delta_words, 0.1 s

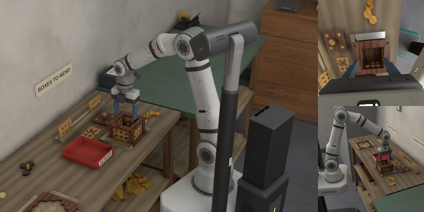R -133 1057 1693, -1 100 0, 90 0 -44, 75. Base. Camera 1167, 0 51 86, 100 -1 0

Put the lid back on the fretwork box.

R left 21 up 11 away 24 close 35 B500500500
